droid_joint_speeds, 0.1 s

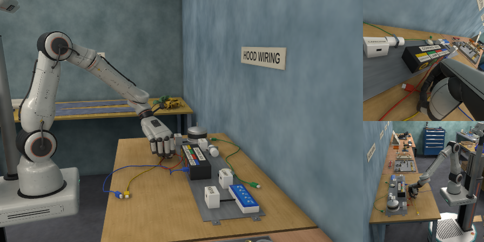R joints -23 11 119 -65 67 104, 555 65 -6, 8 2 -100, 35 -94 0, 0, tips 24 56 155, 26 75 158, 9 62 105, -14 57 93, -30 56 84. Torso joints 411. Base. Camera 251 -1172 483, 29 93 -24, 95 -30 -2

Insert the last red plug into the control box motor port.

[0.00, 0.00, 0.00, 0.00, 0.00, 0.00, 1.00, 0.000, 0.014, -0.003, 0.000, -0.011, -0.002, 0.000, -0.005, -0.010, 0.000, 0.000, -0.012, 0.000, 0.000, -0.010, 0.000, 0.000, 0.000, 0.00]
